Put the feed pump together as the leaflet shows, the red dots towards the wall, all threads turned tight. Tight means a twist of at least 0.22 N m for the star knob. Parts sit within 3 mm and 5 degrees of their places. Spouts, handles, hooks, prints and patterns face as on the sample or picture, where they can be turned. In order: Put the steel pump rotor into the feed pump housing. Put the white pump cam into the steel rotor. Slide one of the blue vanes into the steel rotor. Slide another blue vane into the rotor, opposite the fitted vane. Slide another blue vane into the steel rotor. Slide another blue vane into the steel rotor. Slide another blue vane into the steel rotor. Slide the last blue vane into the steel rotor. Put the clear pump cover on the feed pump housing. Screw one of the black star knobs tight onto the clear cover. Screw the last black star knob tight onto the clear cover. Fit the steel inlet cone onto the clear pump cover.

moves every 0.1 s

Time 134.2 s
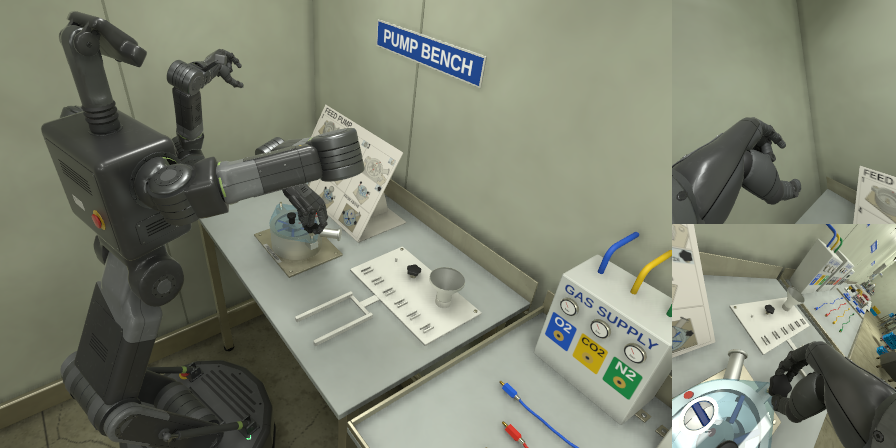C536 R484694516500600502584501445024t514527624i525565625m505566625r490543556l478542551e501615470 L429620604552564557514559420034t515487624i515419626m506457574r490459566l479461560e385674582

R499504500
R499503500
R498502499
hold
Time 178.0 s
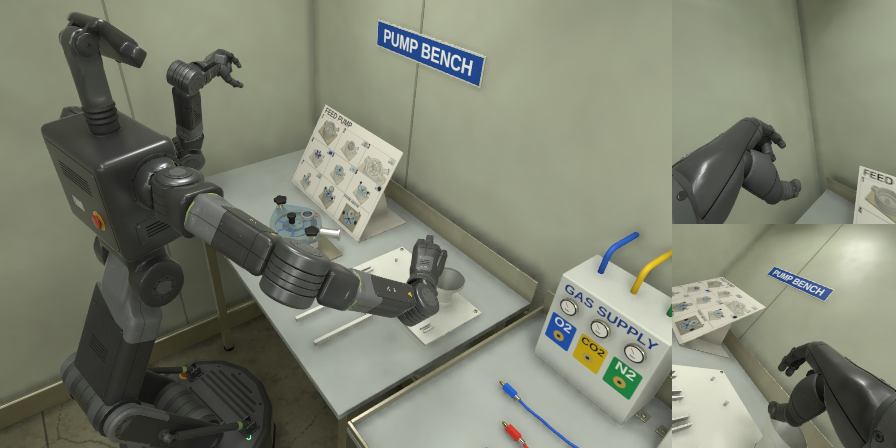C536 R557692474529568567518427566047t515516624i524578625m507578625r490540566l479540559e484632401 L429619604552564557514559420034t515487624i515419626m506457574r490459566l479461560e385674582

R527507477507516496500
R518510484505511497500
R509513492502506498500
R503510497501503499500
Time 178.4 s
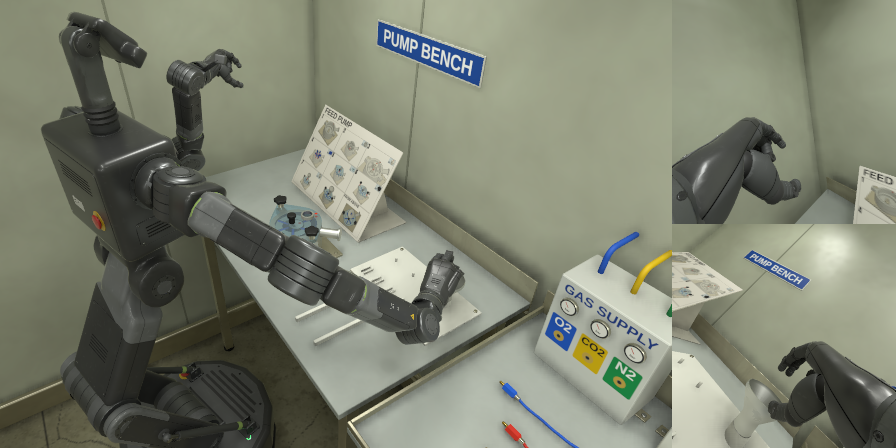C536 R566695467542562566524422557044t515518624i524578625m507578625r490540566l479540559e487634405 L429619604552564557514559420034t515487624i515419626m506457574r490459566l479461560e385674582

R500505501500501500500
R500501503
hold
hold
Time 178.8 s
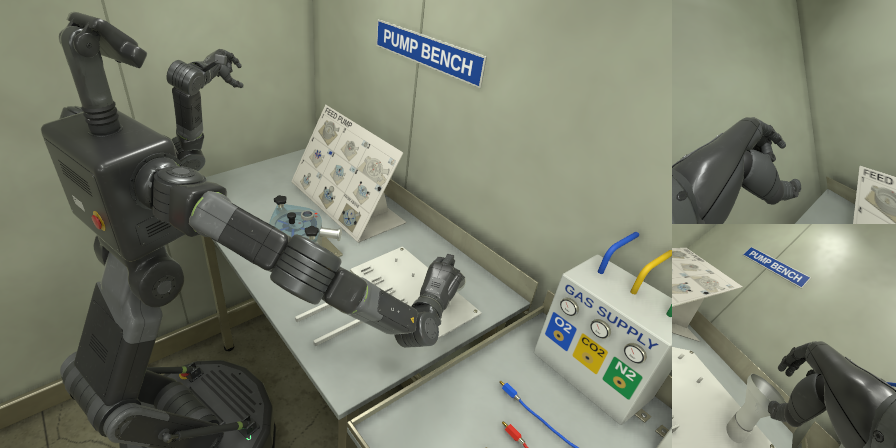C536 R566697467543562566525422557046t515516624i524578625m507578625r490540566l479540559e488635406 L429619604552564557514559420034t515487624i515419626m506457574r490459566l479461560e385674582

hold
hold
Rt501500500
hold
R499499502
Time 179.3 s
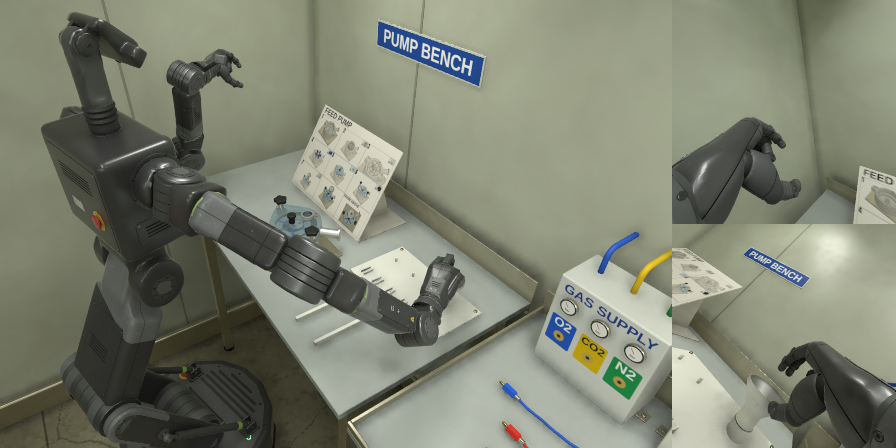C536 R566697467543562566525422557047t515516624i524578625m507578625r490540566l479540559e488635406 L429619604552564557514559420034t515487624i515419626m506457574r490459566l479461560e385674582

hold
hold
R499498502
Rt500501500
hold
